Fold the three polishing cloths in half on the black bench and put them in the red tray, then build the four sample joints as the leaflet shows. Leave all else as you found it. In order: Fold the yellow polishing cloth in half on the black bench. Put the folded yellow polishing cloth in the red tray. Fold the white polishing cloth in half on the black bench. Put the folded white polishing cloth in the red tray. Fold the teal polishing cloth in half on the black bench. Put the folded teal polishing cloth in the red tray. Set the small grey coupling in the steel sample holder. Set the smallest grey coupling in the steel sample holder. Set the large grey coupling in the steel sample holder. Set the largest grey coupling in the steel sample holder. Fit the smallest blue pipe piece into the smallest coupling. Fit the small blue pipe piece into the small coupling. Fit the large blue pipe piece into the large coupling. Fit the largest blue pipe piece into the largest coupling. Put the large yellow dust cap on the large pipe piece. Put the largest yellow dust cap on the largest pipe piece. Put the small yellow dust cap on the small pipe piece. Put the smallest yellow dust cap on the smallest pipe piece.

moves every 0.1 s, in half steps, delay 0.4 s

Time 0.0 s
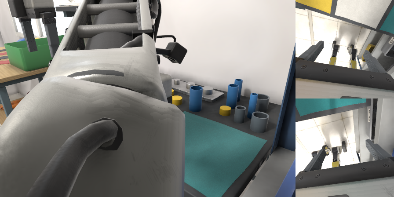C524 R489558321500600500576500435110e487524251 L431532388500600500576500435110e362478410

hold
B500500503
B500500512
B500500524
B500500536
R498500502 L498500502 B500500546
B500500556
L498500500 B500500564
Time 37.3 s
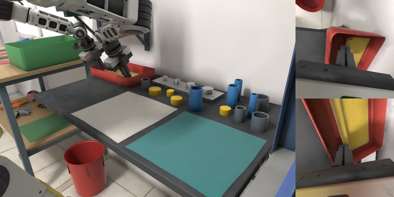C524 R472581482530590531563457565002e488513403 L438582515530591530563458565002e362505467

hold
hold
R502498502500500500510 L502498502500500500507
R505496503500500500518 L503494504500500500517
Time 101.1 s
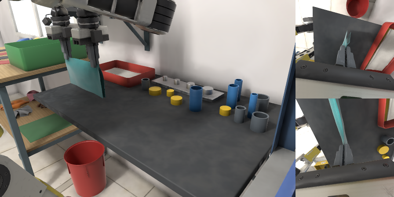C524 R448556439500600500569500572002e500512391 L414556472500600500569500572002e346476470

hold
hold
hold
hold
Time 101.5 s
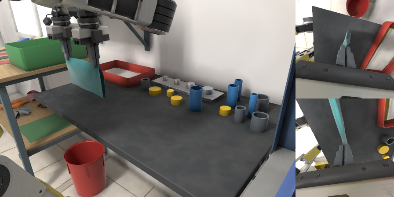C524 R448556439500600500569500572002e500512390 L414556472500600500569500572002e346476470

R502500512 L502500512
R502502524 L502502526
R503502530 L503502530
R503502530 L505502530
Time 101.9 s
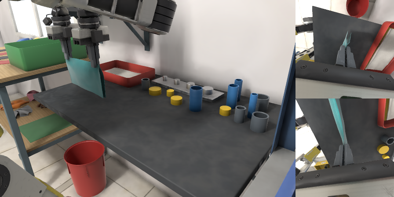C524 R448556439500600500569500572002e500512390 L414556472500600500569500572002e346476470

R505500530 L505502530
R503502530 L503502530
R503502530502502500500 L503502530500502500500
R502502526 L504502528
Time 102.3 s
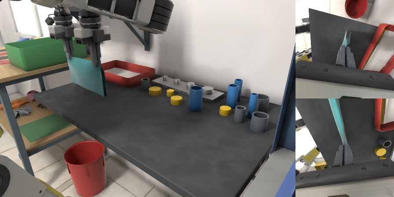C524 R449556445500600500569501572002e498512393 L415556478500600500569500572002e347477470

R500510514 L500510514
R496520499 L494520499
R491524491 L491524491
R491524491 L490524489
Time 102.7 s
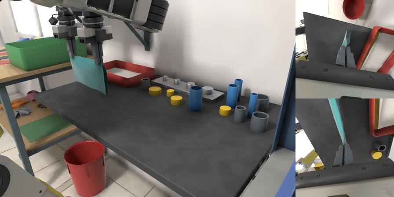C524 R450557451500600500570500572002e496511396 L416557484500600500570500572002e348479470

R488522488 L488522488
R483520482 L483522484
R480520479 L481520481
R481520481 L481520481
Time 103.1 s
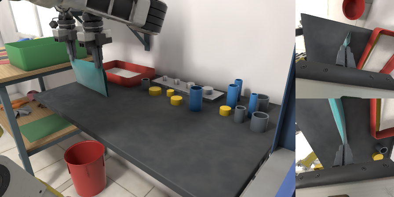C524 R448560451500600500570500572002e495513396 L414560484500600500570500572002e348480470

R481520481 L481520481
R481520481 L481520481
R478524479 L480524479
R478528479502500498500 L478528479502500500500
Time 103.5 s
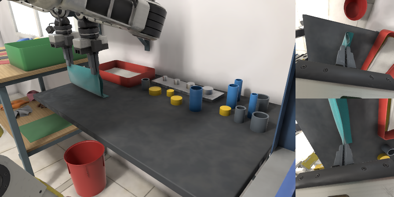C524 R444566446500600501570500572002e495517395 L410566480500600500570500572002e344482471

R478530477 L478528477502500498500e488500500
R478528479502500498500 L478528477502500498500e488502500
R478528479502500498500 L478528479504498497500
R478528479502500498500 L478530479
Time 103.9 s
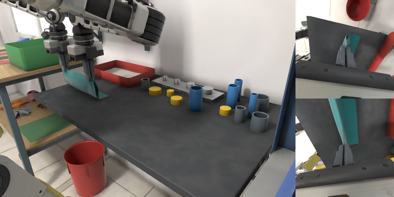C524 R440571442500600501570499572002e494520394 L406571475500600501570499571002e341484471

R480526479 L481528481502500498500
R483524482502498500500 L483524482
R485524484502500498500 L483522482
R483524482 L483522482
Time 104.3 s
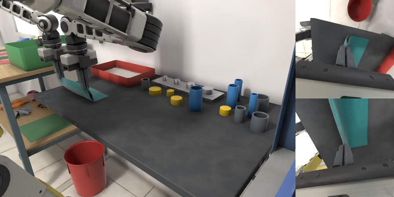C524 R436576438502600502570497571002e492523393 L402576471502600502569497572002e339484471

R483522482 L485524484502500498500
R485520484502498500500 L485522484
R491514491 L491512491
R495506497500500500500 L495504497
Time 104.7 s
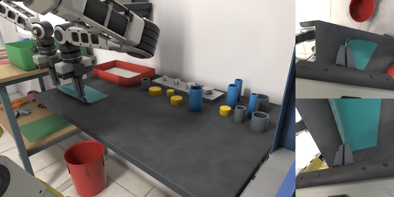C524 R432582434503600503570495571002e491526392 L398582467503600503570496572002e337487471

R500500500
hold
hold
hold
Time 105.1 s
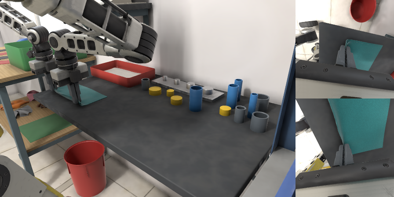C524 R430585431504600504569494572002e489529391 L396585465504600504570494572002e335489471

R500500500500500500520 L500500500500500500520
hold
hold
hold
R500498500500500500523 L500498500500500500523
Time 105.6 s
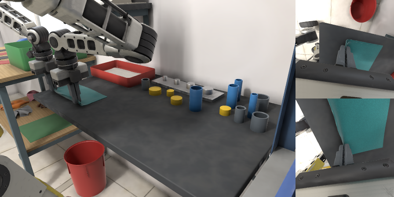C524 R430585431504600504570495572004e489529391 L396585464504600504570495572005e335489471

hold
hold
hold
R500498500 L500498500
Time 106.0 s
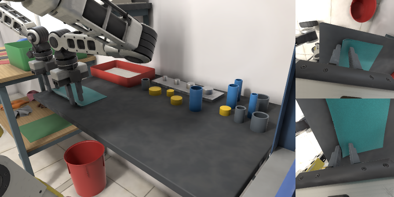C524 R430585431504600504569495572037e489529391 L396585464504600504570495572036e335489471

R500496500 L500494500
R498492498 L500492498
R497492496 L498492498
R498494498 L498494498
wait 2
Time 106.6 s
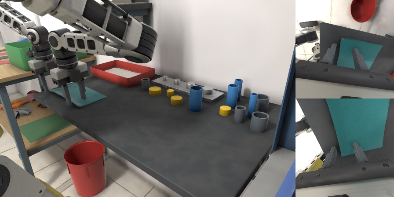C524 R430585431504600504570495572045e489529392 L395584464504600504570495572045e334489471

hold
R497504496500500500497 L497504496500500500497
R493508493500500500495 L493508493500500500495e494508501
R491510491e498500502 L491510491e492514499
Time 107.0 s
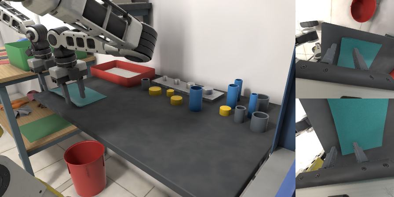C524 R429583431504600504570495572045e489529392 L395583464504600504570495572045e334488471

R493508491 L493508493
R495508497 L495510497
R498512498 L498512498
R500512500 L500512500
R500510500500500500497 L502510502500500500497
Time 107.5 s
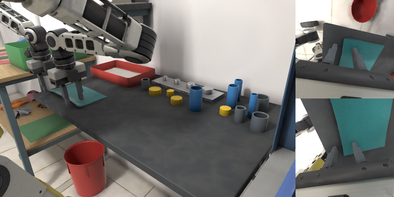C524 R428585430504600504570495572040e489529392 L394585463504600504570495572040e333490470

R502506502 L503506504
R505502503500500500497 L505502503500500500495
R507502507 L505502505
R507502507 L507502505
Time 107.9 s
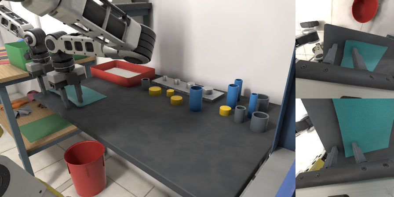C524 R427587429504600504570495572040e488530392 L393587462504600504570495572040e333491470

R507502505
L502502502
hold
hold
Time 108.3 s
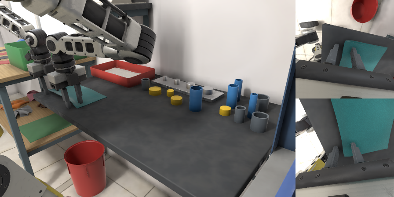C524 R428587430504600504569495572034e488530392 L394587463504600504570495572034e334492471

R503502504500500500494 L503502504500500500495
R505502505500500500489 L503502506500500500490
R505502503 L503502504
R505502503500500500494 L503502504500500500494
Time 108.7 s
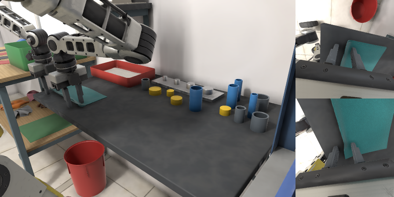C524 R429587430504600504570495572034e489529391 L395587463504600504570495572034e334492471

R505502505 L505502505
R505504503500500500495 L505502503500500500494
R505504505 L505502503
R505504503500500500494 L505502503498500500494
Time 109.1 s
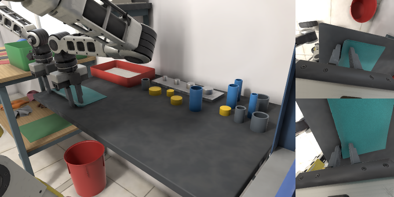C524 R429587431504600504570494572018e489529391 L395587464504600504570494572018e334492471

R507504507500500500494 L507504507498500500494
R509504509 L507504509
L507502507
hold
